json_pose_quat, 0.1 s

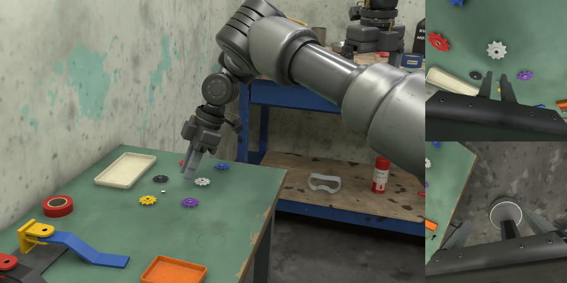R 455 47 266, 0 0 -100, 0 -100 0, 110. L 662 360 42, 7 37 -93, -99 17 0, 18. Camera -227 740 523, 82 -41 -39, -44 -90 1
{"right": {"position": [0.455, 0.047, 0.266], "rotation": [0.001, 1.000, 0.000, 0.000], "gripper": 0.110}, "left": {"position": [0.662, 0.360, 0.042], "rotation": [0.148, -0.632, 0.751, 0.122], "gripper": 0.018}}

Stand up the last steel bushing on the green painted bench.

{"left": {"position": [0.661, 0.385, 0.042], "rotation": [0.217, -0.596, 0.754, 0.170]}}
